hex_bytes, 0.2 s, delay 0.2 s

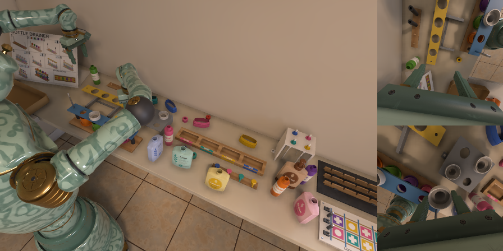R -213 732 743, 0 100 1, 94 -1 34, 53. L -517 619 990, 0 100 0, -43 0 -90, 70. Base. Camera 902, 6 74 67, 100 -8 0

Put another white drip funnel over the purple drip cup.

8605C68068008008009868008008008008008005C6800800800
